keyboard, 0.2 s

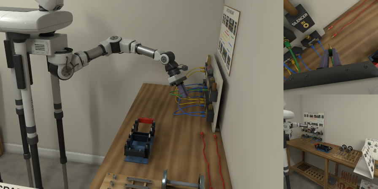R 257 531 1344, 47 82 -33, -59 0 -81, 12. Base. Camera 717, 1 37 93, 100 -4 0

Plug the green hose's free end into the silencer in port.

> d19 r9 w1 q11 x12
